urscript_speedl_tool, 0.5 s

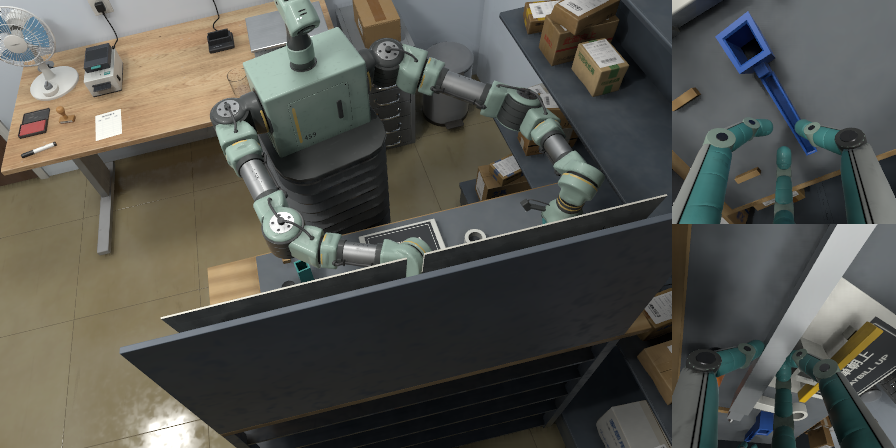R 56 1201 606, 9 98 15, -16 -14 98, 13, tips 0 -33 146, 5 2 147, -5 2 146. L 402 1216 749, -9 100 -2, -21 0 98, 30, tips 0 23 147, 20 -11 147, -20 -12 147. Base. Camera 2137, -10 82 57, 99 12 0

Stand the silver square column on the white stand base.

speedl(in_tool([-0.015, 0.081, -0.162, -0.08, -1.11, -0.20]), a=5) # right
rq_move(198) # right
set_thumb([0.000, 0.000, 0.000]) # right
set_index([0.000, 0.000, 0.000]) # right
set_middle([0.000, 0.000, 0.000]) # right
speedl(in_tool([0.001, 0.000, 0.000, 0.00, 0.00, 0.00]), a=5) # left
rq_move(201) # left
set_thumb([0.000, 0.000, 0.000]) # left
set_index([0.000, 0.000, 0.000]) # left
set_middle([0.000, 0.000, 0.000]) # left
set_base([0.000, 0.000, 0.000])
